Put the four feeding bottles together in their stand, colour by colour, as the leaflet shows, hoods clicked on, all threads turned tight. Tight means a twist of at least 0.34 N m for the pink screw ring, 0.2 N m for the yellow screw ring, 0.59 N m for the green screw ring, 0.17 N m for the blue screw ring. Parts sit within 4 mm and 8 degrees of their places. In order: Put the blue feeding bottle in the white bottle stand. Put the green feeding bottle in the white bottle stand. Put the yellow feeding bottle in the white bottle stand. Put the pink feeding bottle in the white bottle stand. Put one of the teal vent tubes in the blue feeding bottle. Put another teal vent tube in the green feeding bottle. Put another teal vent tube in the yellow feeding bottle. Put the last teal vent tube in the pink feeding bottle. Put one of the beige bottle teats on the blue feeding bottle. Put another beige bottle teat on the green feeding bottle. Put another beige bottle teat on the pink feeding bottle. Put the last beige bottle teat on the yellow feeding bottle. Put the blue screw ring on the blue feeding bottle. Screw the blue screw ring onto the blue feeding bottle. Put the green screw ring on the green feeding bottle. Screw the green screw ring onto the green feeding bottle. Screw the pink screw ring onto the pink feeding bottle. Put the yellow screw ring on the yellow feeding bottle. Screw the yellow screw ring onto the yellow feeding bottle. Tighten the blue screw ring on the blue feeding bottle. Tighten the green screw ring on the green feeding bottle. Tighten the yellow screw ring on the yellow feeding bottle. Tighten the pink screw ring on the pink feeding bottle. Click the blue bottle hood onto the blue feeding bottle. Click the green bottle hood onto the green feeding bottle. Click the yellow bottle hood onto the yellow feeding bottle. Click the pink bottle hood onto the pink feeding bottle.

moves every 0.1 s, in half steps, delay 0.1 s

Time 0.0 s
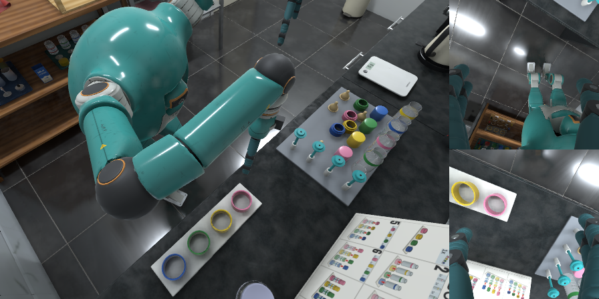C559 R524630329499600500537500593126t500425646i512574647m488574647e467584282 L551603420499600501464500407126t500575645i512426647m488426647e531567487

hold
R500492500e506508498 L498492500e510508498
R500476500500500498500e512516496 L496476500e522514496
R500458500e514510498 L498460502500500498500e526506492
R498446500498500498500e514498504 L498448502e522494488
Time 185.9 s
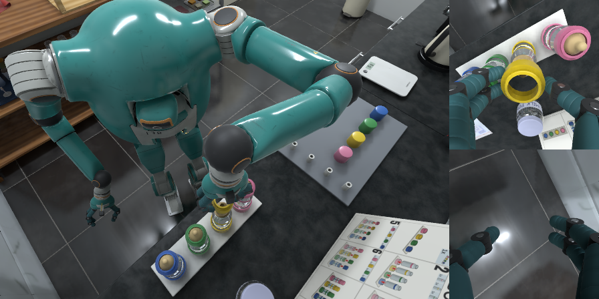C559 R373768318479586454409465476061t500461645i512539646m488539646e351663382 L504633294500600500597500524044t500530645i512470646m488470646e562586339

hold
L500518500500500502500
L500536498
L502552498
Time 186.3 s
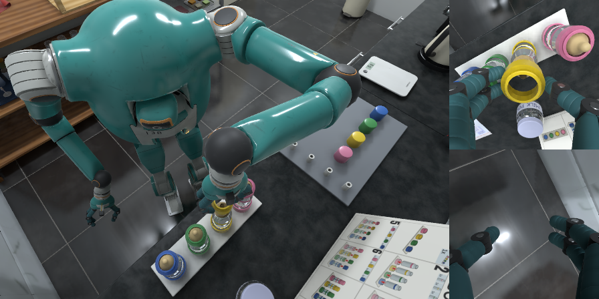C559 R373768318479586454409465476061t500461645i512539646m488539646e351663382 L504637294499600500597500524044t500530645i512470646m488470646e562589339

L502556500
L500546500
L500528500
L502514496
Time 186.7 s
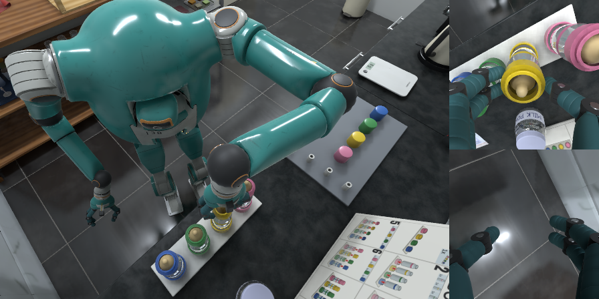C559 R373768318479586454409465476061t500461645i512539646m488539646e351663382 L504646294499600500597500524044t500530645i512470646m488470646e563594339

L504504494
L498500496
L492500500
L492500506
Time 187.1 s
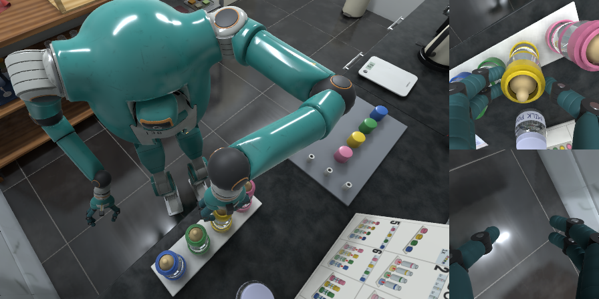C559 R373768318479586454409465476061t500461645i512539646m488539646e351663382 L504647293499600500597501524044t500530645i512470646m488470646e562594339

L498500512
L506500508
L512500502
L506500496
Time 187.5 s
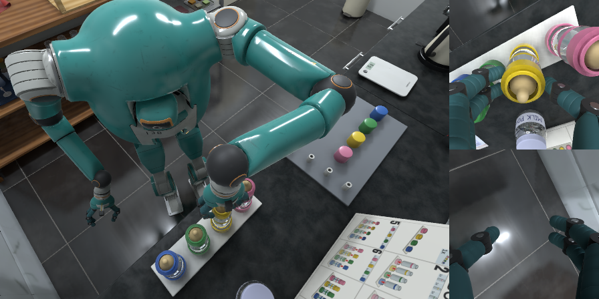C559 R373768318479586454409465476061t500461645i512539646m488539646e351663382 L504647294499600500597500524044t500530645i512470646m488470646e563594339

L498502494
L494510496
L498516500
L500508500
